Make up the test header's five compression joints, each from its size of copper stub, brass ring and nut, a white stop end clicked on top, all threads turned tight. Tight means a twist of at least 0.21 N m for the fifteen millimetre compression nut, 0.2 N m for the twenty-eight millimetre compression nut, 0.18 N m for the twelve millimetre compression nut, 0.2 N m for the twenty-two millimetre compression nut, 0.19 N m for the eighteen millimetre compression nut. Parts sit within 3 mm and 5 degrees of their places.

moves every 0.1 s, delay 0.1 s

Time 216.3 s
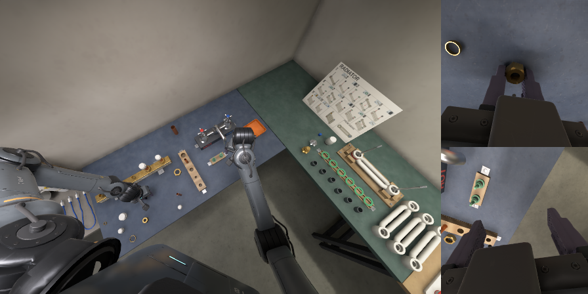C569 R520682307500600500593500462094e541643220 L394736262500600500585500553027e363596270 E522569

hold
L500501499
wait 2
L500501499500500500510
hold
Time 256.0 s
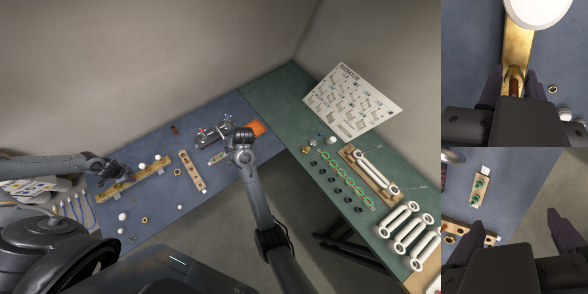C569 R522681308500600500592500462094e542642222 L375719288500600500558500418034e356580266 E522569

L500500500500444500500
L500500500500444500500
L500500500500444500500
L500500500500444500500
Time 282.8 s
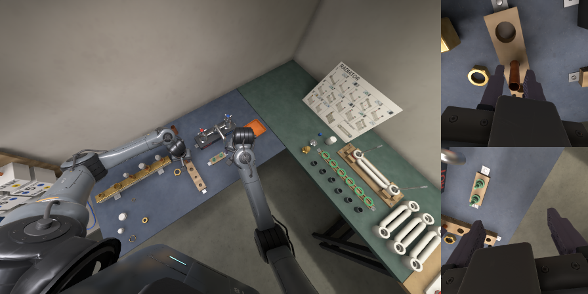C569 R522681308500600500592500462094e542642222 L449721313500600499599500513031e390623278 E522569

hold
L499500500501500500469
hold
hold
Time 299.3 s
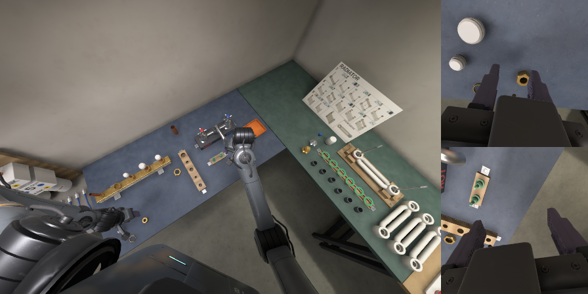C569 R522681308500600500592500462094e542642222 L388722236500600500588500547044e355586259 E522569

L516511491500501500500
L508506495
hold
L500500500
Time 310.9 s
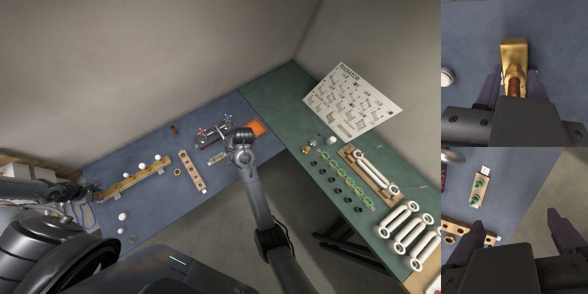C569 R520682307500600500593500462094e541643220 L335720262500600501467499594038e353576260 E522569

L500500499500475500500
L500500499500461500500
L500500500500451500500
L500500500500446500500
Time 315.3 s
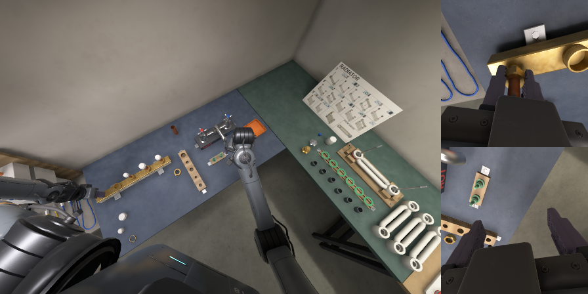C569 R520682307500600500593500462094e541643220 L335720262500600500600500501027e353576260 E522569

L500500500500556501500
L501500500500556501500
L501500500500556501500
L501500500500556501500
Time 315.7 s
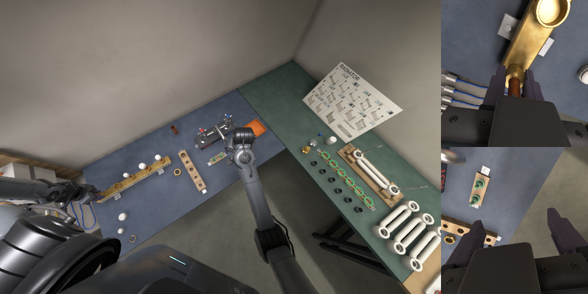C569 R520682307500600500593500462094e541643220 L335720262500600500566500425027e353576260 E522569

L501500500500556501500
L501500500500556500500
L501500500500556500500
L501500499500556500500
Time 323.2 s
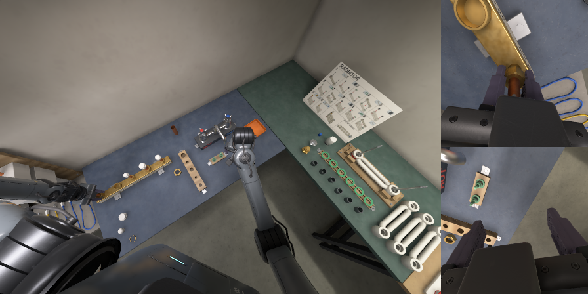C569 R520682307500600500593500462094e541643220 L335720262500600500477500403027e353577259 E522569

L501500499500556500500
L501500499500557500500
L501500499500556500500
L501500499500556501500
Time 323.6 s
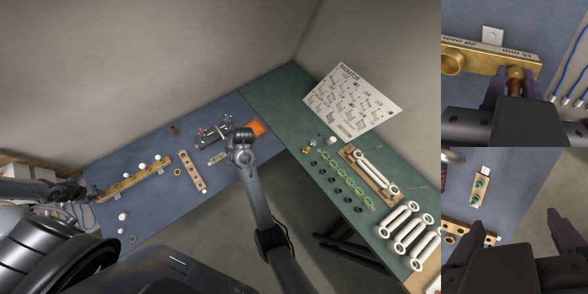C569 R520682307500600500593500462094e541643220 L335721262500600501411500454027e353577259 E522569

L501500499500556501500
L500500499499556501500
L500500499499556501500
L500500499500556501500
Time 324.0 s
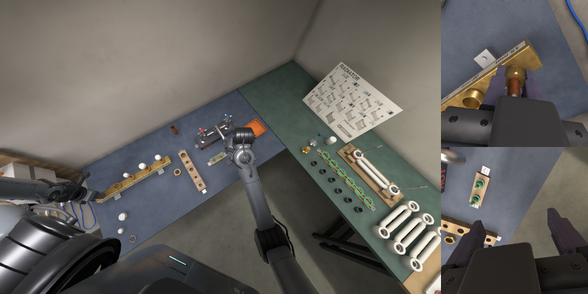C569 R520682307500600500593500462094e541643220 L335721262500600500407500536027e353577259 E522569

L500500499500555500500
L500500499500547500500
L500500499500536501500
L500500499500520501500
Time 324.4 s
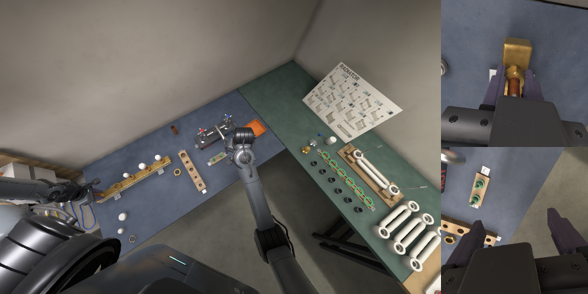C569 R520682307500600500593500462094e541643220 L335721262500600501456500590027e353577259 E522569

hold
L500500499500501500500
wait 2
L500500499500500500511
hold
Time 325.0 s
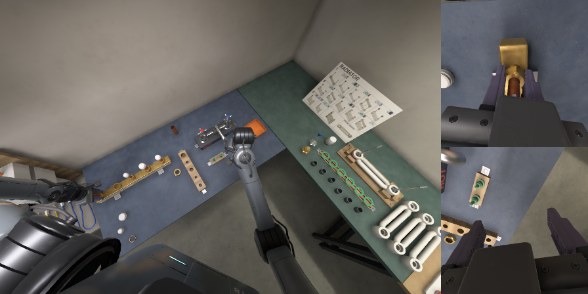C569 R520682307500600500593500462094e541643220 L335721262500600500467500594027e353577259 E522569

hold
hold
L500500501500497500500
L500499501500483500500
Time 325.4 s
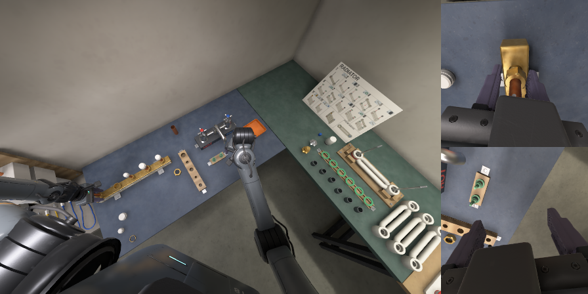C569 R520682307500600500593500462094e541643220 L335721261500600500467500594038e353577259 E522569

L500500501500467500500
L500500501500454500500
L500500500501447500500
L500500500501445500500
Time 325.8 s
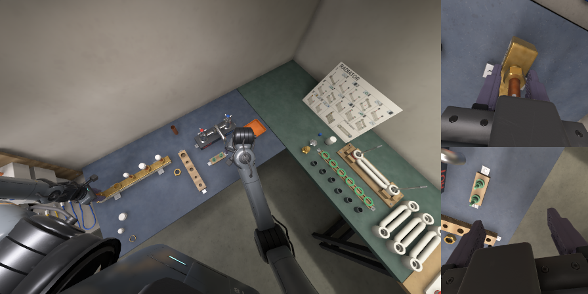C569 R520682307500600500593500462094e541643220 L335721262500600500422500563038e353577259 E522569

L500500500500444500500
L500500500500443500500
L500500500500443500500
L500500500500443499500
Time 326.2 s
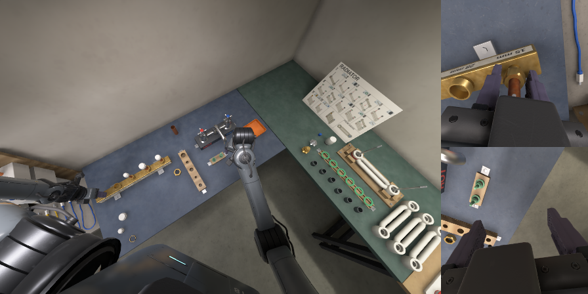C569 R520682307500600500593500462094e541643220 L335721262499600500402499483038e353577259 E522569

L500500500500443499500
L500500500500444500500
L500500500500444500500
L500500500500443500500
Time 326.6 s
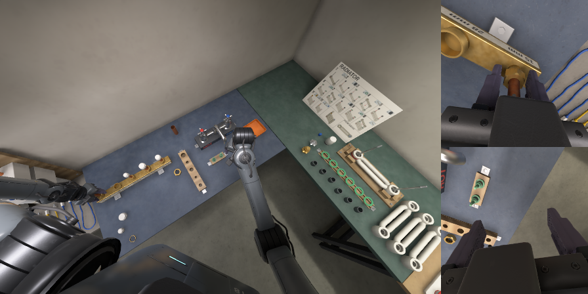C569 R520682307500600500593500462094e541643220 L335721262500600500449500414038e353577259 E522569

L499500500500445500500
L500500500500453500500
L500500500500464500462
L500500500500480500500
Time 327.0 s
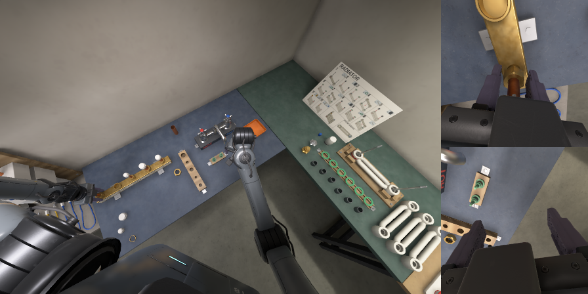C569 R520682307500600500593500462094e541643220 L335721262500600500522500402038e353577259 E522569

L500500500500493500500
hold
hold
hold
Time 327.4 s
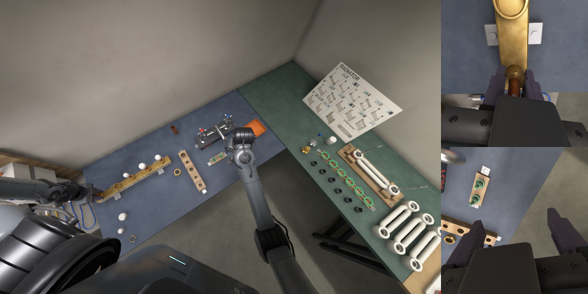C569 R520682307500600500593500462094e541643220 L335721262500600500533500406027e353577259 E522569

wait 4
L501500499
hold
hold
L501500499500517500500
L501500499500534500500
L501500499500546500500
L501500499500553500500
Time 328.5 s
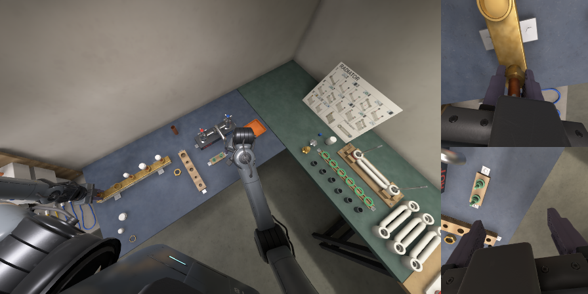C569 R520682307500600500593500462094e541643220 L335721262500600500509500400027e353577259 E522569

L501500499500556501500
L501500499500557501500
L501500499500557500500
L501500499499556500500
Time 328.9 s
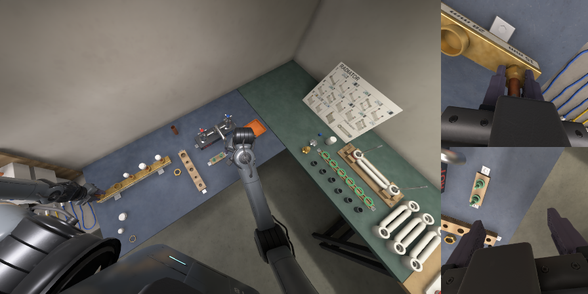C569 R520682307500600500593500462094e541643220 L335721262499600501434500425027e353577259 E522569

L501500499499556500500
L501500499500557500500
L501500499500556500500
L501500499500556501500
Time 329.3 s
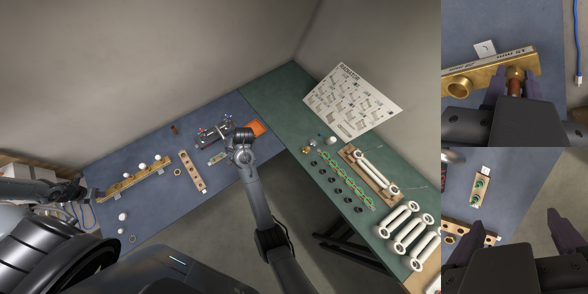C569 R520682307500600500593500462094e541643220 L335721262500600501400500501027e353577259 E522569

L501500499500556501500
L501500499500554501500
L501500499500543501500
L501500499500531501500
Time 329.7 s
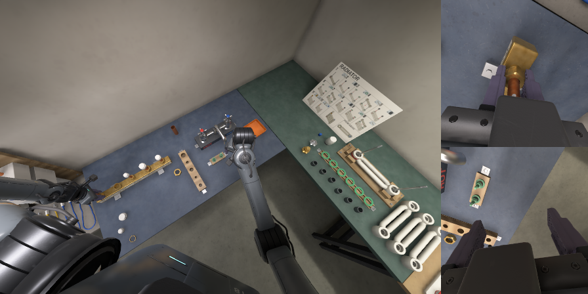C569 R520682307500600500593500462094e541643220 L335721262500600501434499575027e353577259 E522569

L501500499500521500500
L501500499500515500500
L501500499500514500500
L501500499500513500500
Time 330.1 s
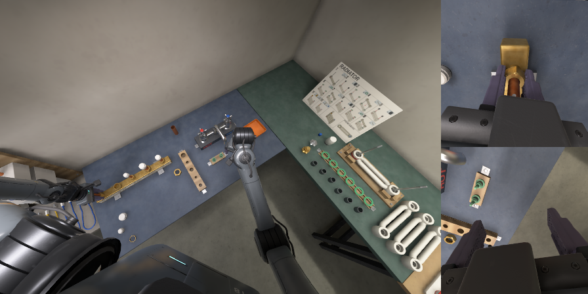C569 R520682307500600500593500462094e541643220 L335721262500600501463499593028e353577259 E522569

L501500499500510501500
L500500499500508501500
L500500500500498499500
hold
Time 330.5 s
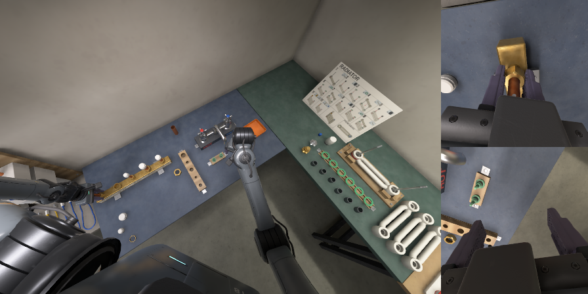C569 R520682307500600500593500462094e541643220 L335721262499600501477499597029e353577259 E522569

hold
hold
hold
L500500499500501501510
hold
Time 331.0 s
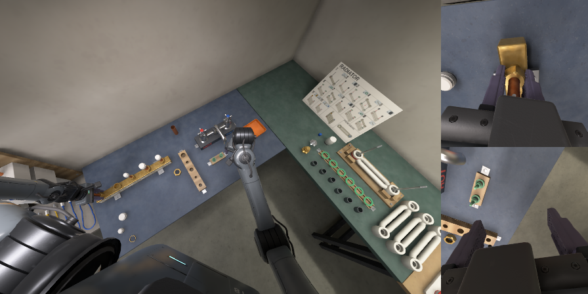C569 R520682307500600500593500462094e541643220 L335721262500600501472499596028e353577259 E522569

hold
hold
L500500500
hold
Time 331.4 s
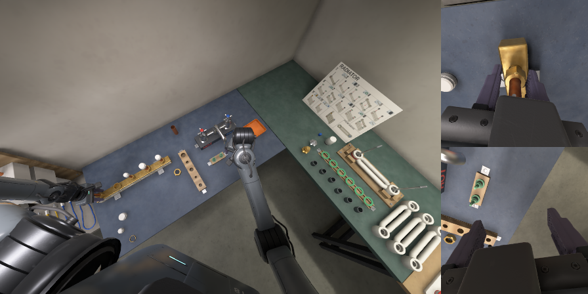C569 R520682307500600500593500462094e541643220 L335721262500600501473499596038e353577259 E522569

L500497501
L500489500
L500476500
L499460500
L500451499500496500505
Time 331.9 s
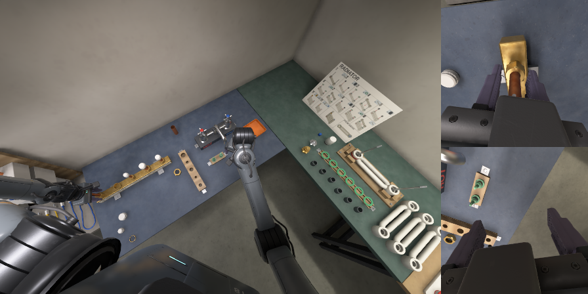C569 R520682306500600500593500462094e541643220 L335716262500600501473499596038e353572261 E522569

L503457496500485499500
L506470491500471499500
L509486486500458499500
L511497484500449499500
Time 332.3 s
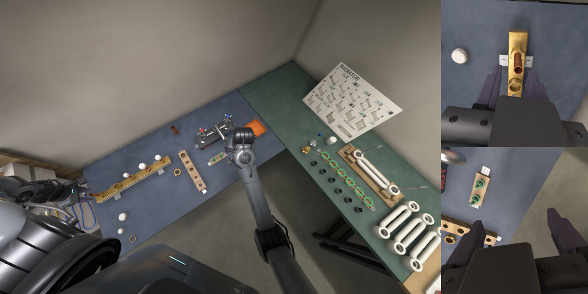C569 R520682307500600500593500462094e541643220 L336698260500600501452499588043e356555266 E522569

L512503483500446500500
L512505483500446500500
L511508483500446499500
L511510483500445499500
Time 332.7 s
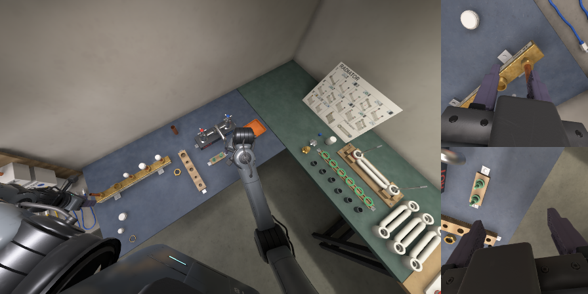C569 R520682307500600500593500462094e541643220 L341698253500600501404499527043e355554264 E522569

L511511483500445500500
L512513483500445500500
L511514483500446500500
L511514483500446500500
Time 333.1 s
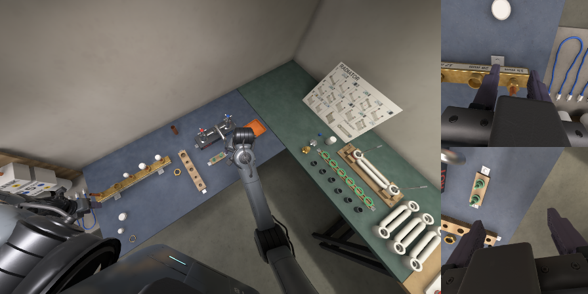C569 R520682307500600500593500462094e541643220 L346703245500600501415500447043e353560262 E522569

L511514483500445500500
L511514483500445500500
L511514483500446500500
L511514483500446500500
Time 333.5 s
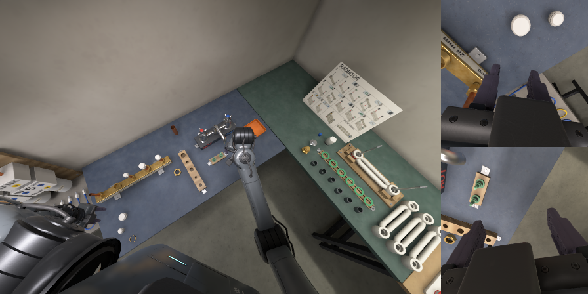C569 R520682307500600500593500462094e541643220 L351709237499600500483500402043e352567260 E522569

L511515483500445500500
L511515483500445500500
L511514483500446499500
L511514483500445500500
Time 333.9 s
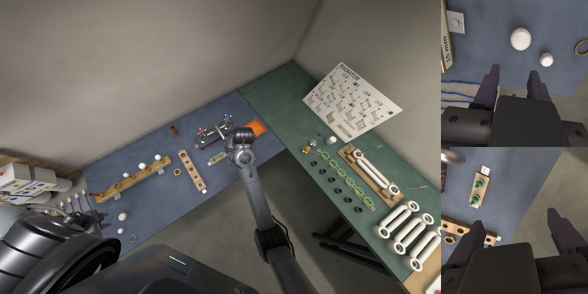C569 R520682307500600500593500462094e541643220 L356716230500600500561500421043e352575258 E522569

L511514483500445500500
L512514483500445500500
L511514483500446500500
L510513485500449500500
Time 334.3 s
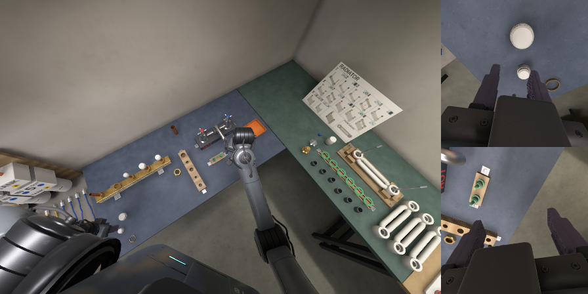C569 R520682307500600500593500462094e541643220 L361722222500600500600500492043e352584254 E522569

L508510487500460500500
L505507492500473500500
L503503496500487500500
hold
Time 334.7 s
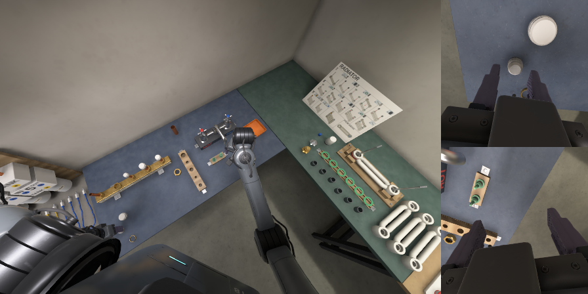C569 R520682306500600500593500462094e541643220 L365726217500600500586500550043e352590251 E522569

L500500500
hold
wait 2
L499500501
hold
